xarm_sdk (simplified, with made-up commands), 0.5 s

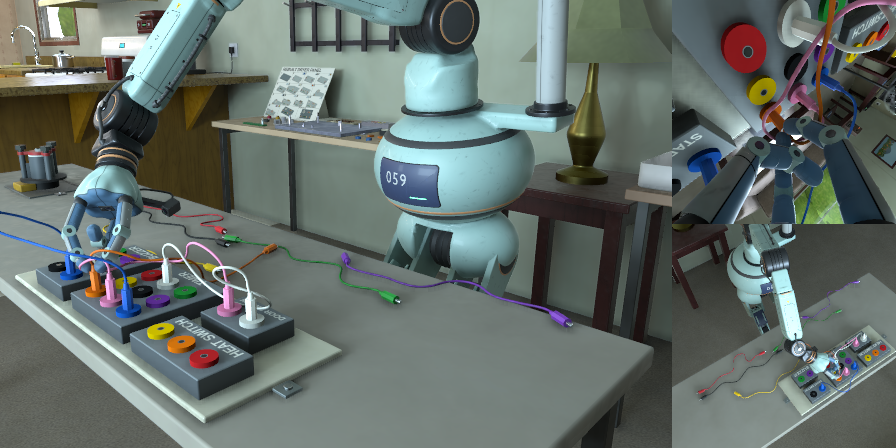R 668 -58 782, 50 50 -71, 54 47 70, 15, tips 0 28 101, 8 3 145, -9 4 145. Base. Camera 977 730 1068, -67 -68 -28, -71 70 -1
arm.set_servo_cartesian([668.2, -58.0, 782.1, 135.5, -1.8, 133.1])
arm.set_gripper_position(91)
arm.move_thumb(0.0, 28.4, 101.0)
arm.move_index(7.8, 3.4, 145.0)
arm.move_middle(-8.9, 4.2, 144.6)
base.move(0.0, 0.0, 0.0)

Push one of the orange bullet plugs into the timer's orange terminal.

arm.set_servo_cartesian([669.0, -58.4, 782.6, 135.4, -1.8, 133.1])
arm.set_gripper_position(175)
arm.move_thumb(0.0, 28.4, 100.7)
arm.move_index(17.2, 9.2, 143.8)
arm.move_middle(-18.4, 10.1, 143.3)
base.move(-0.2, -0.1, 0.0)
